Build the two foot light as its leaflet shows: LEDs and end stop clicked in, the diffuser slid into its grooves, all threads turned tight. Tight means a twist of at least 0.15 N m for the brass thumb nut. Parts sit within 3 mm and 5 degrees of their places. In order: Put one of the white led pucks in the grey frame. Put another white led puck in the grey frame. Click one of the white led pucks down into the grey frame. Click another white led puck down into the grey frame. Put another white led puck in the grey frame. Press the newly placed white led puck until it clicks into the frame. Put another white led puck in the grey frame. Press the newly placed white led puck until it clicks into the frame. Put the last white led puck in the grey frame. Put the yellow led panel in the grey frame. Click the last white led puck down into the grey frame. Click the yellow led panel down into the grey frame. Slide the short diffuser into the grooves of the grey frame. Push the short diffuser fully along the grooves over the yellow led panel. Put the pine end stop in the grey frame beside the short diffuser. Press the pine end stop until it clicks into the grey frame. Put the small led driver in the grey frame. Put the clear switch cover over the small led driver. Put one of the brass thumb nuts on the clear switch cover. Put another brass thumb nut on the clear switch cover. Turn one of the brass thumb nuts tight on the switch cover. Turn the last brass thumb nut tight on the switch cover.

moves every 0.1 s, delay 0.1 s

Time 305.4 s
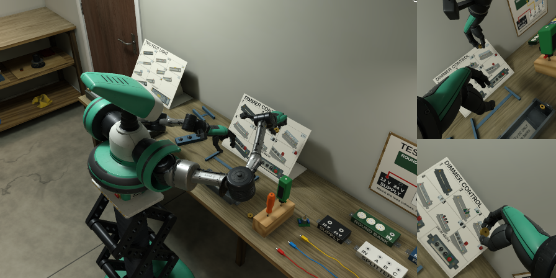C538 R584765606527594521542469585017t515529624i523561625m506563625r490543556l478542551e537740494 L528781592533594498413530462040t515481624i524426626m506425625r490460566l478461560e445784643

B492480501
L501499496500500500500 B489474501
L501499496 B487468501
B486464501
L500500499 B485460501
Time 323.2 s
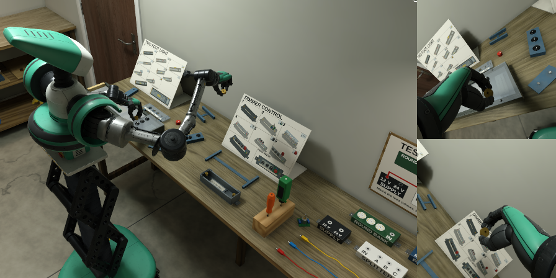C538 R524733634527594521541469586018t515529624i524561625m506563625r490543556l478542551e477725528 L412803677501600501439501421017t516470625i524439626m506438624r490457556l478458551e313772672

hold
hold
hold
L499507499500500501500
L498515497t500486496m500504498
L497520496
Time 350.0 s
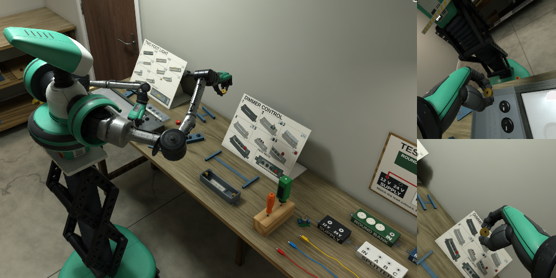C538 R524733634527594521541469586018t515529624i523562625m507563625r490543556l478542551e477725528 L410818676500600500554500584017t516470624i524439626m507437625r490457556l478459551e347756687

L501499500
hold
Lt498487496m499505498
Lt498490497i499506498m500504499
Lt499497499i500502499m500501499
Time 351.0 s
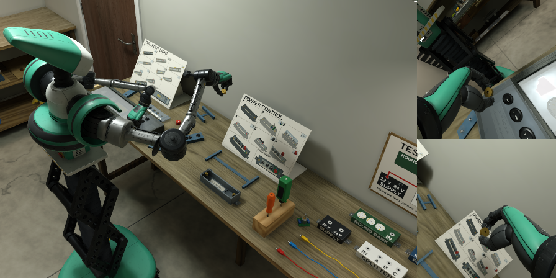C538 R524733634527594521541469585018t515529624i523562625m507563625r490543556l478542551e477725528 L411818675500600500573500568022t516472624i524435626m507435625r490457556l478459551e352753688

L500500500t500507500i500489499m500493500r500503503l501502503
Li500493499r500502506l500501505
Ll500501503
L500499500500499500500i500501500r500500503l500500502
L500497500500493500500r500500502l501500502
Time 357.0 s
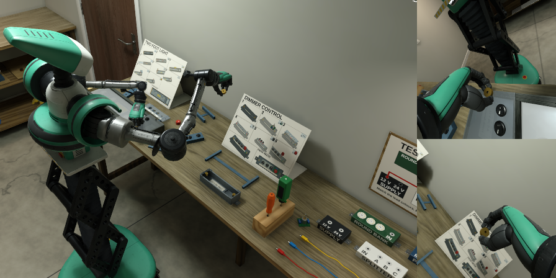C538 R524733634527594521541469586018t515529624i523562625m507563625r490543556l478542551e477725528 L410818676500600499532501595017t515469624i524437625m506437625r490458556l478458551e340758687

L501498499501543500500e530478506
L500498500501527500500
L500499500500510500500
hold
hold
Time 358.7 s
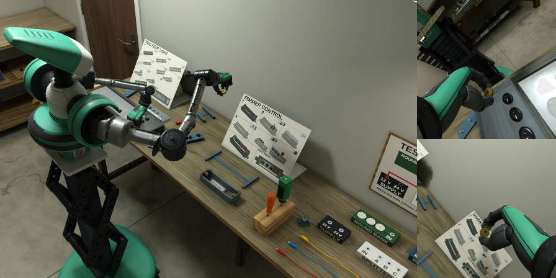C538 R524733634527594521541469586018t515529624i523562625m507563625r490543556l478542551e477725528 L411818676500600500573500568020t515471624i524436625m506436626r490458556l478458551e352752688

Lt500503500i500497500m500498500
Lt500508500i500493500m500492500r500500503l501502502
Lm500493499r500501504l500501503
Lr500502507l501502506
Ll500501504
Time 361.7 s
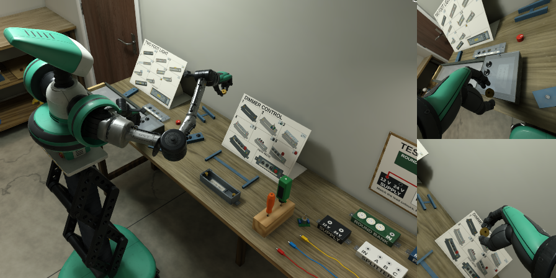C538 R524733634527594521541469585018t515529624i523562625m507563625r490543556l478542551e477725528 L411816675501600500484500401037t515479624i523428625m506427625r490460566l479461560e322785652

L499500500
hold
hold
hold
hold
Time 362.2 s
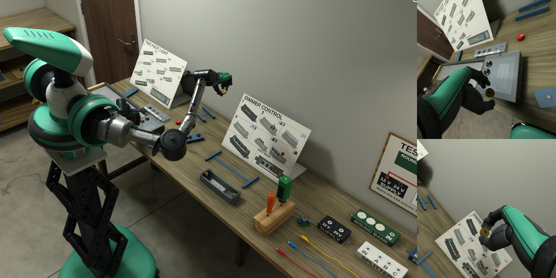C538 R524733634527594521541469585018t515529624i523562625m507563625r490543556l478542551e477725528 L411816675500600500484500401037t515479624i523428625m506427625r490460566l479461560e323785652

hold
hold
L500500501
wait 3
L500503500t500496500i500505500m500504500
L500506500
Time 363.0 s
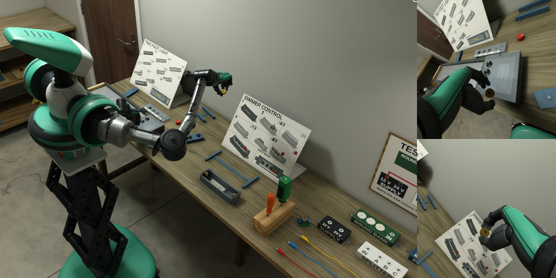C538 R524733634527594521541469585018t515529624i523562625m507563625r490543556l478542551e477725528 L411816675500600500484500401037t515479624i523428625m506427625r490460566l479461560e323785652

L500505500t500496500i500505500m500504500
Lt500496500i500505500m500504500
Li500505500m500504500
Lt500497500i500505500m500504500
Lt500496500i500505500m500504500
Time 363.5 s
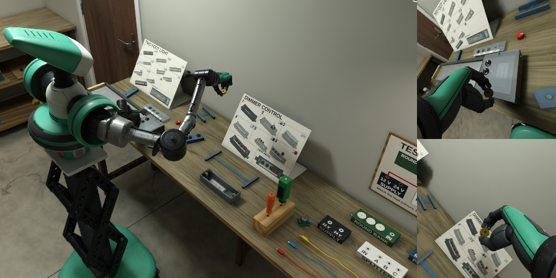C538 R524733634527594521541469585018t515529624i523562625m507563625r490543556l478542551e477725528 L411818675500600500484500401023t515473624i523436625m506433625r490460566l479461560e323785651

L500499500500503500500t500496500i500500499m500504500e497497505
L500500500500519500500t500501500i500499499m500505500e482490517
L500500500500537500500t500497499i500504499m500501499
L499500500500545500500t500491497i499507499m500502498r500500498l500499498
L499499500500547500500t500488497i499507499m500503498r500500497l501500497
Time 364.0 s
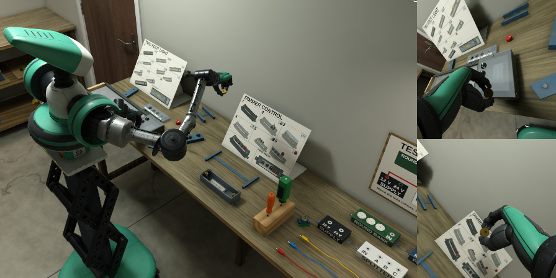C538 R524733634527594521541469585018t515529624i523562625m507563625r490543556l478542551e477725528 L411818675499600500458500409020t515472624i524437625m506438625r490460566l479461560e316781658

L499499500500547500500t500488497i499507498m500505498r500500497l501500497
L500499501500547499500t500487497i499508498r500500497l501500497e479461538
L500499501500547499500i498509497m500506498r500500497
L499499500499547500500t501487496r500500497l500500498
L499500501499546500500r500500497l500500498
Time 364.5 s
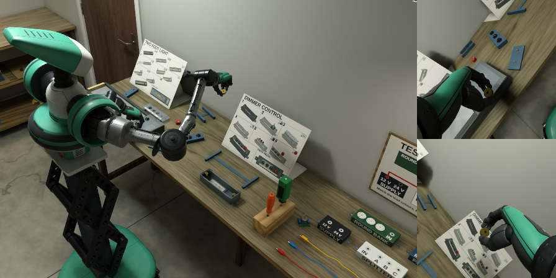C538 R524733634527594521541469585018t515529624i523562625m507563625r490543556l478542551e477725528 L410818675500600501404500473017t515470624i524439626m506437625r490460561l479461555e303763676

L500500502500546500500l500500498
L500499502500547500500r500499498l500499498
L500499502500547500500
L500499501499547500500
L500499501499548500500r499499499l500499499
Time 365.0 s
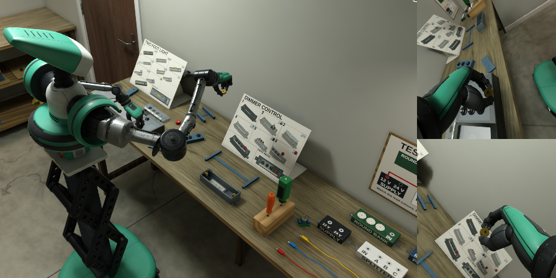C538 R524733634527594521541469585018t515529624i523562625m507563625r490543556l478542551e477725528 L410818675500600501417499555017t516470624i524438625m506438625r491460558l479460552e310755686

L500499501500548501500
L501499501501548501500
L501499501501547501500t500488497r500499499l500499499
L500499501500547501500
L501499501500548501500
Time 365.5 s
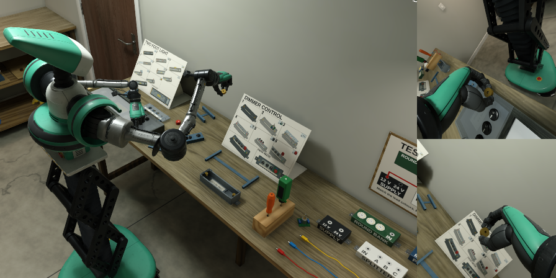C538 R524733634527594521541469585018t515529624i523562625m507563625r490543556l478542551e477725528 L410818675501600500488500599017t516470624i524438626m506437625r490458557l478459551e331758688

L501499501501548501500
L501499500501548501500e537490498
L501498500501544501500e533481503
L501498501501528501500
L501499501501511501500
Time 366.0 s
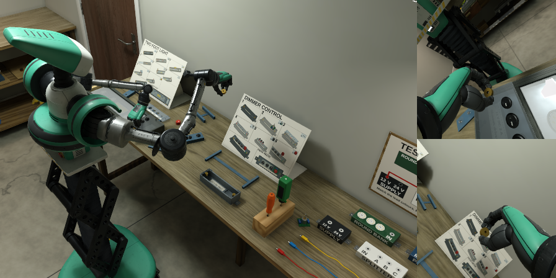C538 R524733634527594521541469586018t515529624i523562625m507563625r490543556l478542551e477725528 L410818675501600499566500575017t516470624i524438625m506437625r490458556l478458551e350753688

hold
hold
Lt500494499i500505499m500503499
Lt500499500i500500501m500501500
Lt500501500i500499500m500499500
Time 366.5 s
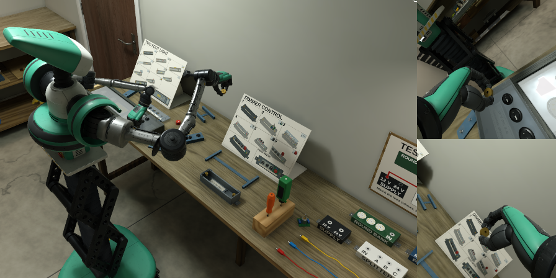C538 R524733634527594521541469585018t515529624i523562625m507563625r490543556l478542551e477725528 L411818676500600500573500568018t516470624i524437626m506437625r490458556l478458551e352752688

Lt500502500i499499500m500499500
Lt500502499i499498499m500498499
Lt500503499i500498499m500498499
Lt500508500i500491499m500492500r500501504l500501503
Lm500492500
Li500495500m500495500r500503504l501502505
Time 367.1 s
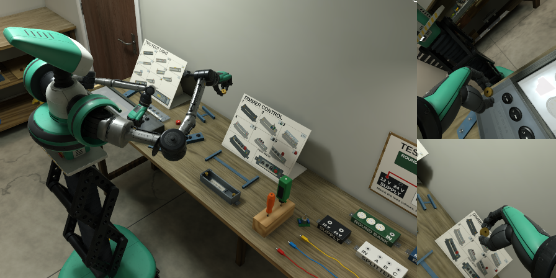C538 R524733634527594521541469586018t515529624i523562625m507563625r490543556l478542551e477725528 L411818676500600500573500568028t516475624i524432625m506432625r490458557l478458552e352752688

Lm500499500r500501505l500501503
L499498500500496500500i500501500l500500503
L499495500500489500500r500499503l500500502
L499494500500475500500r500500502
L499497500500459499500r500500502l500500501e471502506
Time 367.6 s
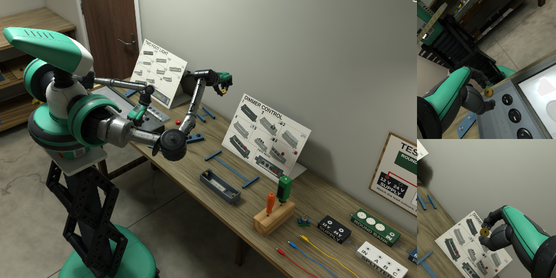C538 R524733634527594521541469585018t515529624i523562625m507563625r490543556l478542551e477725528 L411817676500600500568500573037t515480624i524427625m506427625r490460564l478460557e351752688

L498500500499448499500l500500501
L499499501499445499500
L499500501499445500500l501501501
L499500500499445500500l501501501e449496502
L499500499500444499500
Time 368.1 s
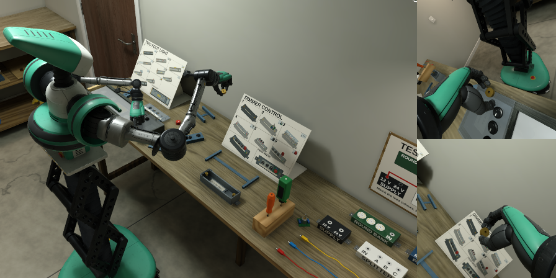C538 R524733635527594521541469586018t515529624i523562625m507563625r490543556l478542551e477725528 L410816676499600500486500599037t515480624i524427625m506427625r490460566l478460559e331754690

L500499499500444499500
L500499499500446499500
L499500499500450499500e467496491
L500499498500452498500e472512482
L501499498500451499500e478530470
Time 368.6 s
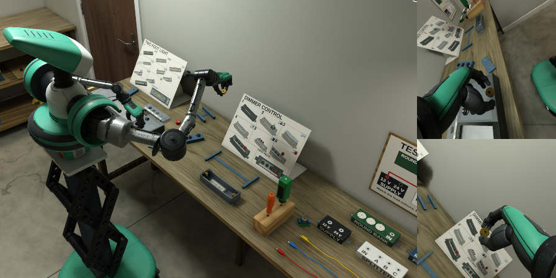C538 R524733634527594521541469586018t515529624i523562625m507563625r490543556l478542551e477725528 L410817676498600500409499542037t515480624i524427625m506427625r490460566l479461559e309750688

L500500499500449499500e486539464
L500500500501447499500
L500500500501445499500
L501499501501444500500
L501500501501444500500
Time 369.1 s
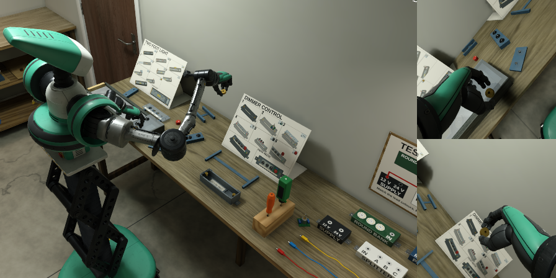C538 R524733634527594521541469586018t515529624i523562625m507563625r490543556l478542551e477725528 L410816675500600499412500452037t515480624i524427625m506427625r490460566l479461559e304768671

L501500500501444501500
L500499499501447501500e546528462
L500499498501467501500
L500499498501488501500
hold
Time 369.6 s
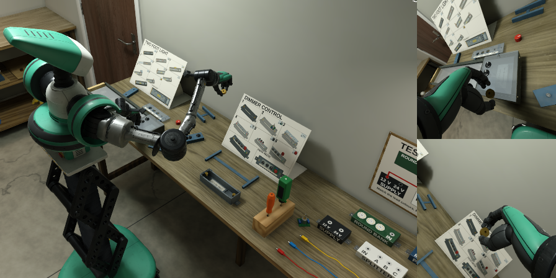C538 R524733634527594521541469585018t515529624i523562625m507563625r490543556l478542551e477725528 L411816675501600500482500402037t516480624i524427625m506427625r490460566l479461559e322785652

hold
L500500500500500500500
hold
hold
hold
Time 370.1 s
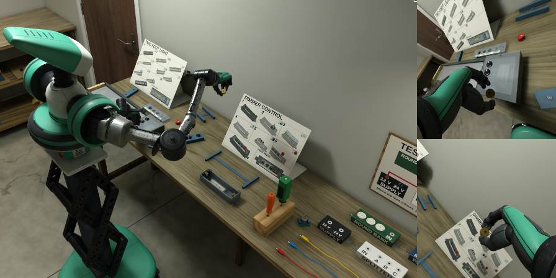C538 R524733634527594521541469586018t515529624i523562625m507563625r490543556l478542551e477725528 L411816675500600500484500401037t516480624i524427625m506427625r490460566l479461559e323785651

L500503499t499498500i500502500m500502500
L500505499t499495500i500504500m500504500
L501504499i500504500m500504500
Lt500496500i500504500m500504500
Lt500496500i500504500m500504500
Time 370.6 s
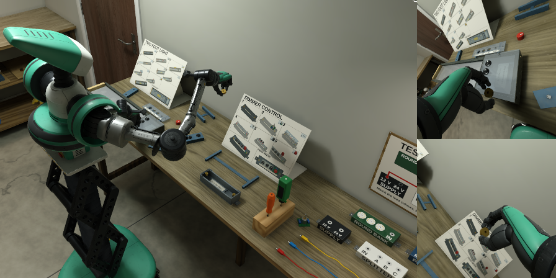C538 R524733634527594521541469586018t515529624i523562625m507563625r490543556l478542551e477725528 L411818675500600500484500401030t515476624i524431625m506430625r490460566l479461559e323785651

Li500504500m500504500
Lt500496500i500504500m500504500
L499500500500503500500t500496500i500504500m500505500
L499500500500519500500t500496500i500504500m500499500
L499500500500536500500t500501500i500501500m500501500
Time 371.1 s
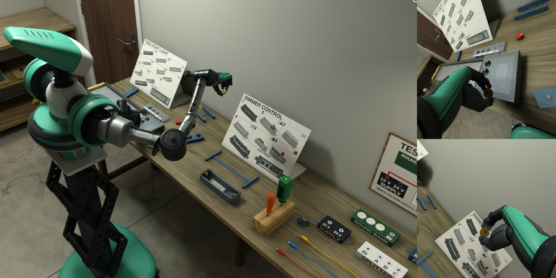C538 R524733634527594521541469586018t515529624i523562625m507563625r490543556l478542551e477725528 L411818675500600500483500402020t515471624i524437625m506435626r490460566l479461559e322785651

L499500500500545500500t500495498i500502499m500503498r500500499
L499500501500547500500t501489497i499504499m500507498r500500497l500500498e465469539
L499499501500547500500t501486496i499506498m500508497l501500497
L499499501500547500500t500487496r500500497
L500499501500548500500t499487496i499506498r500500497l501499497
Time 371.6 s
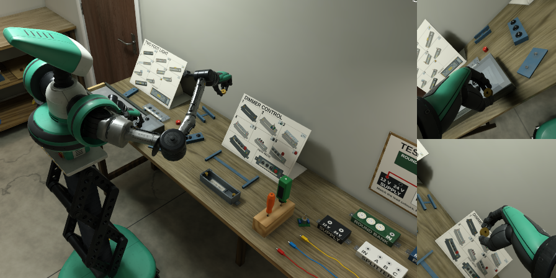C538 R524733634527594521541469585018t515529624i523562625m507563625r490543556l478542551e477725528 L411818675499600500419500442017t517469624i524438625m506436625r490460564l479461558e306772668

L500499501499548500500r500500497
L499499501499547500500t498487496r500500497l500500498
L500499502499546499500r500500497l500500498
L500499502500546499500
L501499502500547499500r500499498l500499498
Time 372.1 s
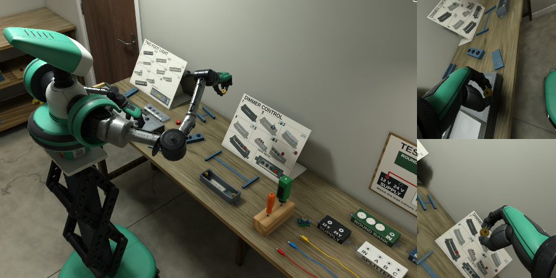C538 R524733634527594521541469585018t515529624i523562625m507563625r490543556l478542551e477725528 L410818675499600500403499524017t516469624i524439625m506436625r490460559l479460554e305756683

L501499502500548500500
L501498502499548500500
L502499501499547500500r499499499l500499499
L502499501500547500500
L502498501501548501500
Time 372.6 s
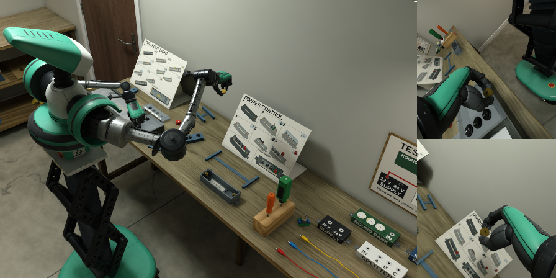C538 R524733634527594521541469586018t515529624i523562625m507563625r490543556l478542551e477725528 L410818675500600500455500589017t516469624i524438625m507436625r490459557l479459552e321758687

L502498500501548501500t498487496r500499499
L502499500500548501500
L502498500500548501500
L502498499501548500500e538489499
L503498499501544500500e533481503
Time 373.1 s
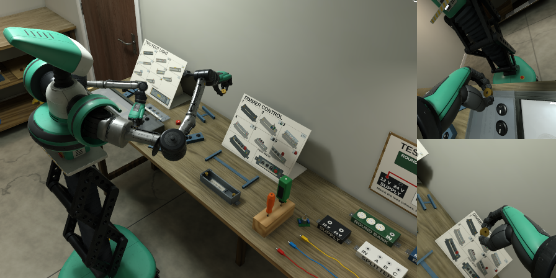C538 R524733635527594521541469586018t515529624i523562625m507563625r490543556l478542551e477725528 L410818676500600500539500592017t516469624i524438625m507436625r490458556l478458551e343757687

L502498499500528501500
L501498499500511501500
hold
hold
Lt498494498i500503499m500504499
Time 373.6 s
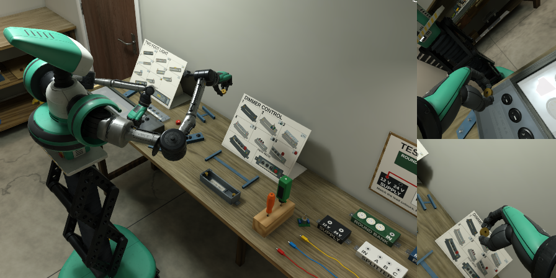C538 R524733635527594521541469586018t515529624i523562625m507563625r490543556l478542551e477725528 L410818676500600500573500568017t516469624i524438625m507436625r490458556l478458551e352753688

Lt501500500i500499500m500501500
Lt500501500m500499500
Lt500501500i500498500m500498500
Lt499502500i500498500m500498500
Lt499502500i500498500m500497500
Lt499507500i499492500m500493500r500501504l500501501
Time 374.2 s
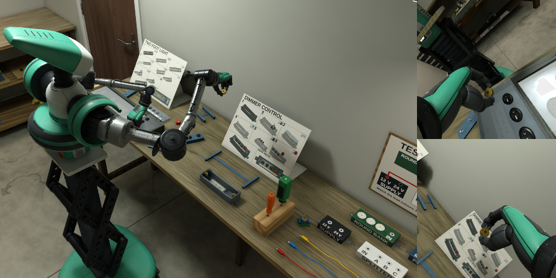C538 R524733634527594521541469585018t515529624i523562625m507563625r490543556l478542551e477725528 L411818676500600500573500568022t517472624i524435625m507434626r490458556l478458551e352752688

Ll500502505
L500500500t499505500r500502504l500501504
Lr500501505
L499498501500496500500l501501503
L498495502500488500500r500499503
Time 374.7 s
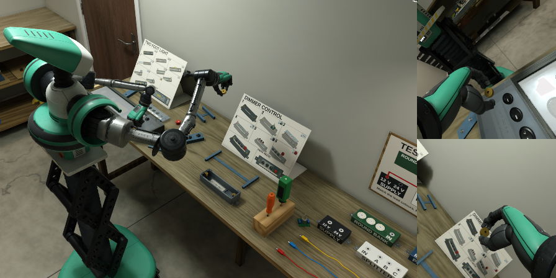C538 R524733634527594521541469585018t515529624i523562625m507563625r490543556l478542551e477725528 L411818675500600500573500568036t515479624i523427625m507427626r490460562l478460555e352753688

L498495502500475500500r500500502l501501503
L498497501500461499500r500500502e472502506
L498499500500451499500
L499500500499447500500
L499500500499447500500
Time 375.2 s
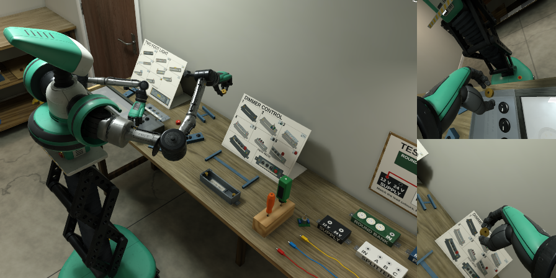C538 R524733634527594521541469586018t515529624i523562625m507563625r490543556l478542551e477725528 L410816676500600501528499596037t515479624i523427625m507427626r490460566l479461559e341753690

L499500500500447499500e451496502
L499500499500447499500
L500499499499447499500
L500499499500448499500
L500500499500450499500
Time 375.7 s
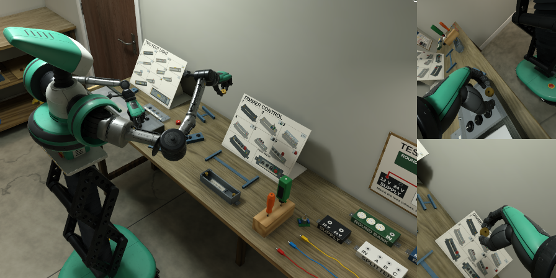C538 R524733634527594521541469586018t515529624i523562625m507563625r490543556l478542551e477725528 L410816676499600500436499577037t515479624i523427625m507427626r490460566l479461559e316752690

L500500498500451498500e470507485
L501500497500451498500e475528472
L500500498500450499500e483538464
L500499500500448500500
L500499501501446500500
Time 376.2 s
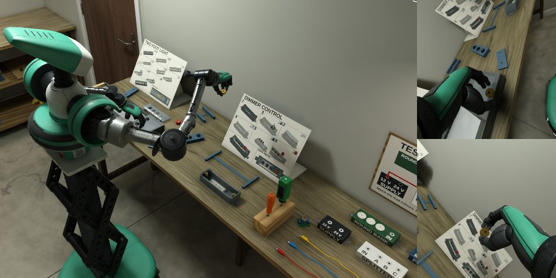C538 R524733634527594521541469586018t515529624i523562625m507563625r490543556l478542551e477725528 L410816675499600499400499496037t515479624i523427625m507427626r490460566l479461559e303759680

L501500501501446500500
L501500500501446500500
L501500500501446500500
L500499499501453501500
L500499498501472501500
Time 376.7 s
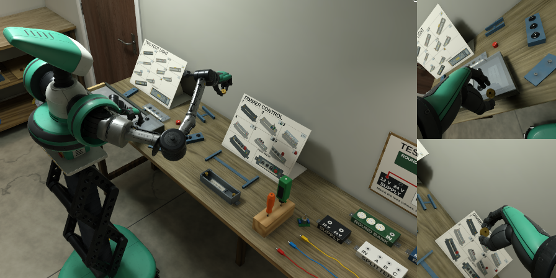C538 R524733634527594521541469586018t515529624i523562625m507563625r490543556l478542551e477725528 L410816676501600499448499415037t515479624i523427625m507427626r490460566l479461559e312780659

hold
hold
hold
hold
hold
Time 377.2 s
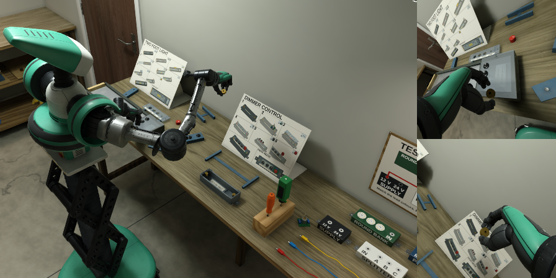C538 R524733634527594521541469586018t515529624i523562625m507563625r490543556l478542551e477725528 L410816675500600500470500404037t515479624i523427625m507427626r490460566l479461559e319784653

hold
hold
L501503499t500497500i500503500m500505500
L501506498t500496500i500505500m500506500
Lt500496500m500506500
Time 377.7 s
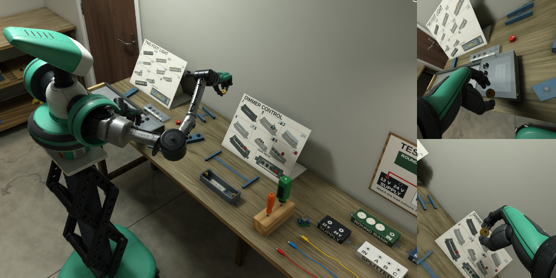C538 R524733634527594521541469585018t515529624i523562625m507563625r490543556l478542551e477725528 L411817675500600500470500405035t515479624i523428625m507428626r490460566l479461559e319784653

Lt500496500i500505500m500506500
Lt500496500i500505500m500506500
Li500505500m500503500
L500500500t500496500i500505500m500500499
Lt500496500i501500500
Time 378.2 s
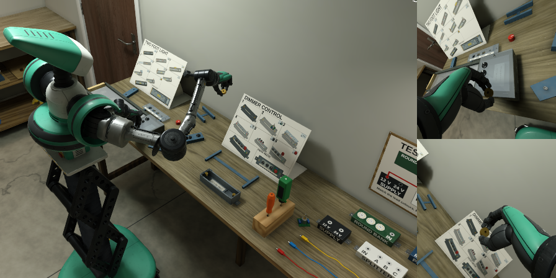C538 R524733634527594521541469586018t515529624i523562625m507563625r490543556l478542551e477725528 L411818675500600500470500405022t515472624i523436625m507436626r490460566l479461559e319784652

Lt499500500i500501500m500502499
Lt501489497i499507498m499509498r500500499l500499499
Lt502477492i498514496m499514495r500500497l500500498
Ll501500497
L500500500500503500500i498511496r500500497l501500497
L499499500500517500500r500500497
L499499500500530500500r500500497l500500498
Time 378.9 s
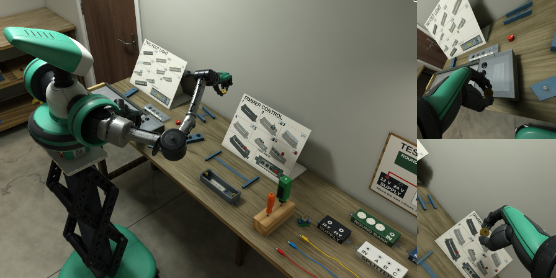C538 R524733634527594521541469586018t515529624i523562625m507563625r490543556l478542551e477725528 L411818675500600500469500405016t515470624i524439625m506437625r490460563l479461556e318784653

L499499500500523500500r500500497l500500498
L499499500500509500500t502477492i498511496r500500497l500499498
L500499499t500479492r500499497l500499498
Ll500499498
hold
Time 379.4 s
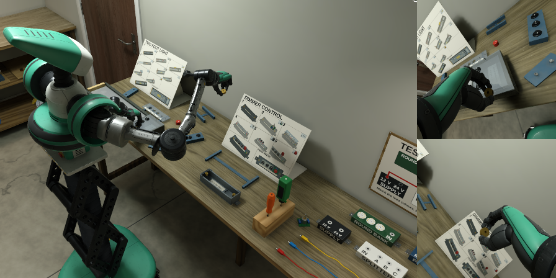C538 R524733635527594521541469586018t515529624i523562625m507563625r490543556l478542551e477725528 L410818675500600500442500418016t517469624i524438625m506438625r490460558l479460553e311779659

Lt500478492i498512496r499499499l500499499
L500499500500510500500t500473489i497514495m499514494e493492511
L500500500500527500500t499479493i498511496m500511496r500499499l500499499
L499499500500529500500r500499499
L499499500500516499500t500476491i498513495m500512495r500498499
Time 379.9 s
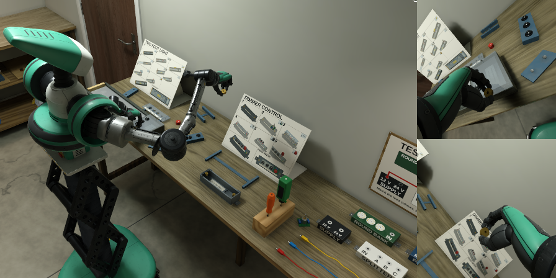C538 R524733634527594521541469585018t515529624i523562625m507563625r490543556l478542551e477725528 L411818675499600500429500430016t517469624i523438625m505438625r490459557l478459551e308776663

Lt500473489i497515494m499514493
Lt500475490i497514495m499513494
Lt499480492i498511496m500510495
L499499500500509500500
L499499501500526501500
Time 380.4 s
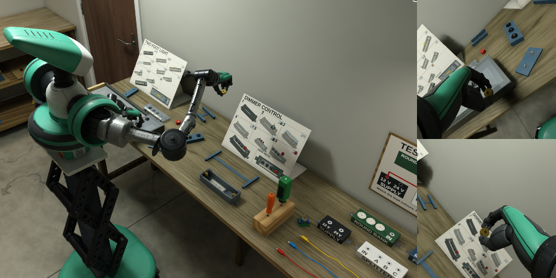C538 R524733634527594521541469585018t515529624i523562625m507563625r490543556l478542551e477725528 L410818675500600500420500440016t516469624i523438625m505438625r490457556l478458551e305772666

L499499501500528500500t500478492i498512496m500512495
L499499501500516499500t500475490i498514495m500513494
Lt501472488i498516494m500514493
Lt501471487m500515493
Li497516494
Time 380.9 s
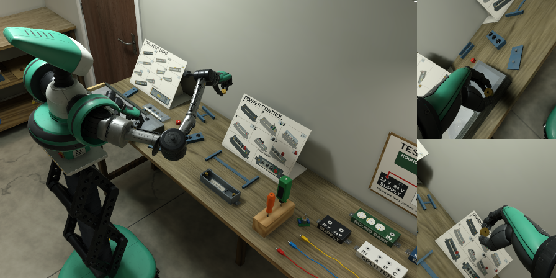C538 R524733634527594521541469586018t515529624i523562625m507563625r490543556l478542551e477725528 L410818675500600500405500468015t516469623i524438625m506438625r490457556l478458551e302765673

hold
hold
L500498499
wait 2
L500499499500518501500
L500499499500532501500
